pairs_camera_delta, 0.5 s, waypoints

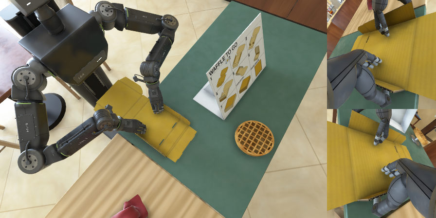R -145 95 855, 0 42 91, 99 -11 5, 68, tips 10 9 91, 18 89 104, 3 90 105, -11 90 102, -23 87 86. L -47 -28 901, 6 34 94, -17 -92 35, 67, tips 10 -9 91, 18 -88 105, 3 -90 105, -11 -90 102, -24 -88 86. Base. Camera 826, -8 -41 -91

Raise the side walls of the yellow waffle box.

R: position x=+0 y=-1 z=+4 rotation rx=-0.4 ry=-6.0 rz=-3.1 grip=-1 thumb thumb_x=+2 thumb_y=+1 thumb_z=-1 index index_x=+0 index_y=+0 index_z=+0 middle middle_x=+0 middle_y=+0 middle_z=+0 ring ring_x=+0 ring_y=+0 ring_z=+0 little little_x=+0 little_y=+0 little_z=+0 | L: position x=-4 y=+6 z=-10 rotation rx=-15.4 ry=-0.3 rz=-2.5 grip=-1 thumb thumb_x=+3 thumb_y=-1 thumb_z=+0 index index_x=+0 index_y=-1 index_z=-1 middle middle_x=+0 middle_y=+0 middle_z=+0 ring ring_x=+0 ring_y=+1 ring_z=+0 little little_x=+0 little_y=+0 little_z=+0 | base forward=+0 left=+0 turn_left=+0.0
